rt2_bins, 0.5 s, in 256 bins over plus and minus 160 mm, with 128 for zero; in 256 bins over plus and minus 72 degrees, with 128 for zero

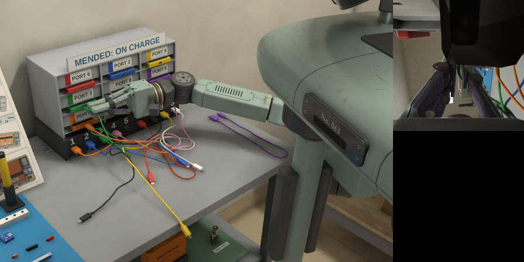R 698 358 140, -19 98 -3, 1 -3 -100, 7. Base. Camera -392 490 737, 80 -29 -52, -33 -94 2

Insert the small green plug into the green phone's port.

0 135 131 128 128 128 128 255 128 128 128
